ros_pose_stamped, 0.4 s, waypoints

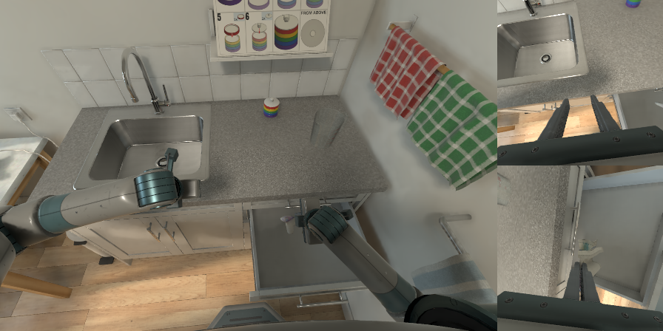R 451 -215 923, 48 0 -88, -88 0 -48, 4. L 512 157 1051, 50 0 -87, 0 -100 0, 50. Base. Head -5 52. Camera 129 -6 1659, 61 -5 -79, -9 -100 0
right_pose: {position: {x: 0.4511, y: -0.2149, z: 0.9231}, orientation: {x: -0.684, y: 0.687, z: -0.175, w: 0.174}}
right_gripper: {position: 0.0037}
left_pose: {position: {x: 0.5119, y: 0.1569, z: 1.0506}, orientation: {x: -0.966, y: 0.001, z: -0.258, w: 0.000}}
left_gripper: {position: 0.0499}
base: {forward: 0.0000, left: 0.0000, turn_left: 0.000}
head: {pan: -0.088, tilt: 0.909}

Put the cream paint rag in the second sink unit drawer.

right_pose: {position: {x: 0.4584, y: -0.2413, z: 0.8087}, orientation: {x: -0.663, y: 0.667, z: -0.241, w: 0.238}}
right_gripper: {position: 0.0057}
left_pose: {position: {x: 0.5118, y: 0.1568, z: 1.0510}, orientation: {x: -0.966, y: 0.001, z: -0.259, w: 0.000}}
